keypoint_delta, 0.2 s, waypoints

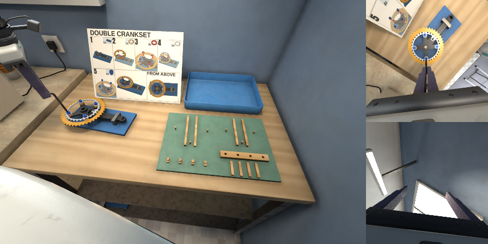R 134 -524 206, -41 -32 85, 15 90 41, 128. L -472 334 432, 0 100 -1, 61 -1 -79, 5. Base. Head 22 48. Camera 1359, 0 74 67, 100 0 0

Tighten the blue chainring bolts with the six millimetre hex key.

R500500500 L509490505497500503502500496 B500500500
